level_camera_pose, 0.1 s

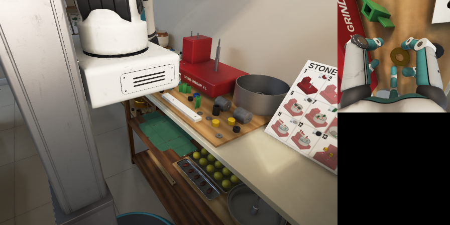R 15 473 1064, 43 90 6, -80 35 49, 62, tips 0 -49 146, 38 -13 146, 16 22 108, -24 33 147, -47 -15 147. Base. Camera 1347, 0 53 85, 100 0 0
R504618516543590506420535549062t500500500i500500500m500500500r500500500l500500500 B500500500

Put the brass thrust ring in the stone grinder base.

R504618516543590506420535549056i493502501m500500501r504494502
